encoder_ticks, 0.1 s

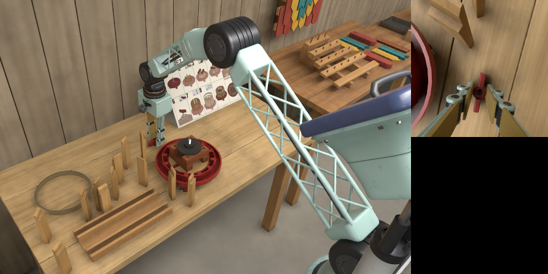R joints 1 53 77 0 49 -96, 964 -12 30, 0 0 -100, 100 9 0, 29. Torso joints 23. Base. Camera -66 687 1096, 55 -53 -64, -66 -75 6
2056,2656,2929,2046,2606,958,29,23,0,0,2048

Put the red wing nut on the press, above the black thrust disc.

2055,2639,2932,2046,2620,958,0,23,0,0,2048
